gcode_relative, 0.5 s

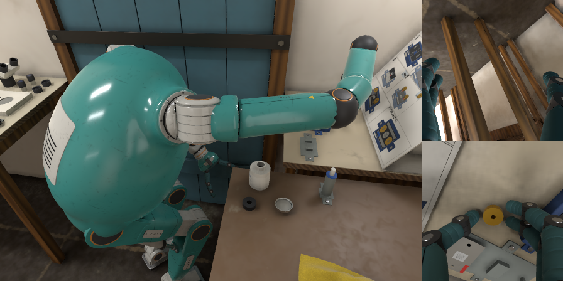R 661 -251 777, 1 1 -100, -99 12 -1, 33, tips 0 -26 145, 12 24 147, -12 24 147. L 310 -29 457, 32 -62 -72, 92 2 40, 126, tips 0 75 145, 12 -74 147, -12 -74 147. Base. Camera -152 -727 1353, 39 67 -63, 84 -53 -5

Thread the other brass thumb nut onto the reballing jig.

T1 G91 G1 X0.0 Y0.0 Z0.0 A0.0 B0.0 C0.0 S20.9
T1 M100 (thumb) 0.0 6.9 0.0
T1 M100 (index) 0.0 -6.7 -0.1
T1 M100 (middle) 0.0 -6.5 -0.1
